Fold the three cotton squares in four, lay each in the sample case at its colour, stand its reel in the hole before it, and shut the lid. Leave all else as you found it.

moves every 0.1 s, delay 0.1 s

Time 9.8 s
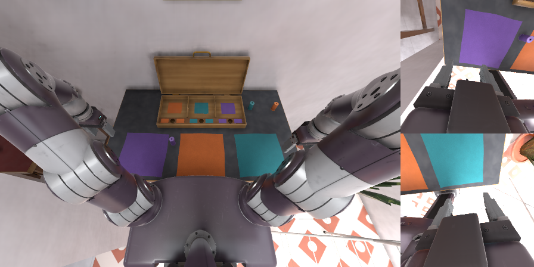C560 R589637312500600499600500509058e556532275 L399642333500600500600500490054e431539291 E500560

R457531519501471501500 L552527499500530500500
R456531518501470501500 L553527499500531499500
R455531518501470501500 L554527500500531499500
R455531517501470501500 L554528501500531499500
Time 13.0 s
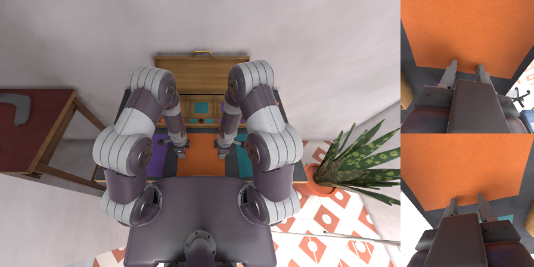C560 R527693330500600500505500600048e529566324 L475694333500600500496500400048e471568322 E500560

R500502499 L500502499500500500500
R500502499 L500503499
R500502499 L500502499
R500502499 L500502499
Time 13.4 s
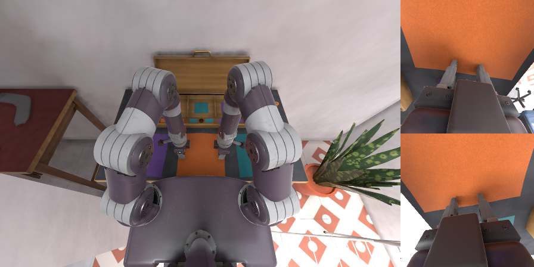C560 R527694330500600500504500600048e529567325 L475695333500600500496500400048e472569322 E500560

R500502500
R500503500
hold
hold
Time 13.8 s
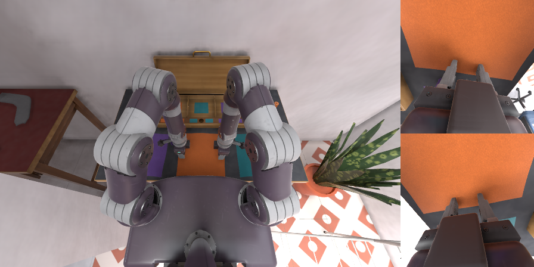C560 R527695331500600499504501600048e529568326 L475695334500600500496500400048e472569323 E500560

hold
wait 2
R500501500500500500490 L500503500500500500490
R500501500500500500490 L500504500500500500490
R500501500500500500490 L500504500500500500490
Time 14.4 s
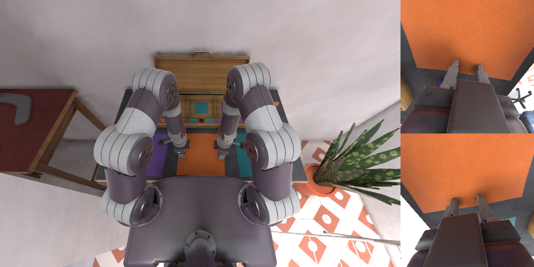C560 R527695331500600499504501600039e529568326 L475695334500600500496500400039e472569323 E500560

R500502500500500500490 L500504500500500500490
R500502500500500500490 L500504500500500500490
R500501499500500500490 L500504500500500500490
R500501499500500500490 L500504499500500500490
